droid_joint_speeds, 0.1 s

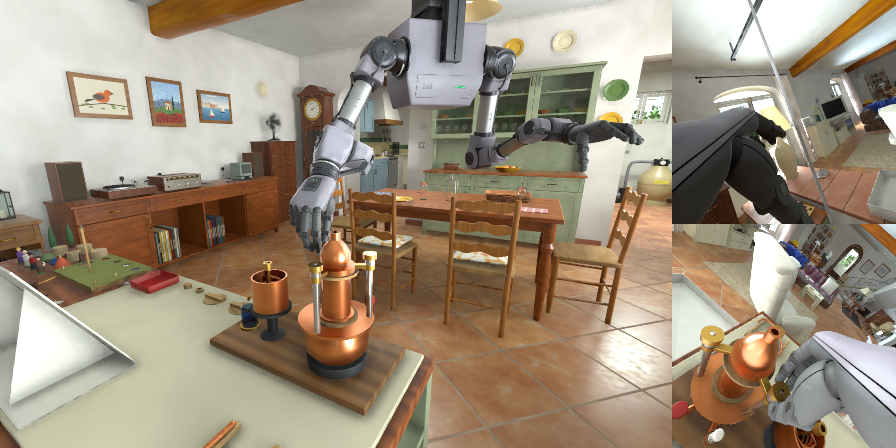R joints 5 30 90 6 -66 42, 493 -520 263, 0 0 -100, 78 -62 0, 22, tips 15 27 125, 22 65 126, 5 63 126, -11 40 66, -27 38 59. L joints -20 6 135 11 -35 12, 456 247 426, 66 -26 -71, -75 -13 -65, 96, tips 15 12 123, 26 -105 124, 5 -106 125, -16 -106 122, -40 -102 103. Torso joints 706. Base. Camera 1130 -641 467, -94 23 -25, 24 97 -1

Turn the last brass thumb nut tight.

[0.58, -0.52, -0.62, -1.14, -0.98, 1.65, 0.93, 0.003, 0.060, -0.010, 0.008, 0.011, -0.008, 0.000, 0.000, 0.000, 0.001, 0.000, -0.011, 0.001, 0.000, -0.012, -0.01, 0.00, 0.00, 0.00, 0.00, 0.00, 0.00, 0.000, 0.000, 0.000, 0.000, 0.000, 0.000, 0.000, 0.000, 0.000, 0.000, 0.000, 0.000, 0.000, 0.000, 0.000, 0.000, 0.000, 0.000, 0.00]
